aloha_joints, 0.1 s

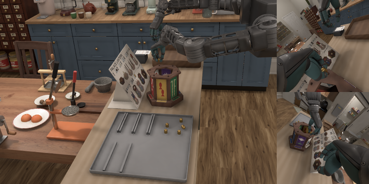R joints 70 68 -68 79 -68 69 124, 574 -410 296, 0 0 -100, 50 87 0, 28, tips 15 26 124, 24 68 125, 6 69 125, -10 41 66. L joints 76 0 -88 73 52 -59 43, 554 -189 235, -1 0 -100, -79 61 1, 8, tips 15 -33 125, 25 -57 126, 6 -57 125, -10 -43 56. Torso joints 513. Base. Camera 435 1578 988, 13 -87 -48, -99 -11 -7
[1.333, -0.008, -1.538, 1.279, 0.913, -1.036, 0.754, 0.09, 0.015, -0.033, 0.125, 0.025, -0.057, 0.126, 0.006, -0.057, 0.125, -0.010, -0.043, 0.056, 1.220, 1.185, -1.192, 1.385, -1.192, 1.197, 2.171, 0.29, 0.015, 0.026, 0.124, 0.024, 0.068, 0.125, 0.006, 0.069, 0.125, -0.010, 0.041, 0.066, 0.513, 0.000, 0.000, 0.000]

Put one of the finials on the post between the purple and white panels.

[1.324, -0.008, -1.545, 1.279, 0.896, -1.023, 0.764, 0.00, 0.017, -0.047, 0.121, 0.022, -0.047, 0.122, 0.006, -0.053, 0.123, -0.011, -0.042, 0.056, 1.219, 1.185, -1.192, 1.385, -1.192, 1.197, 2.170, 0.28, 0.015, 0.025, 0.124, 0.024, 0.068, 0.125, 0.006, 0.068, 0.124, -0.010, 0.040, 0.065, 0.513, 0.000, 0.000, 0.000]
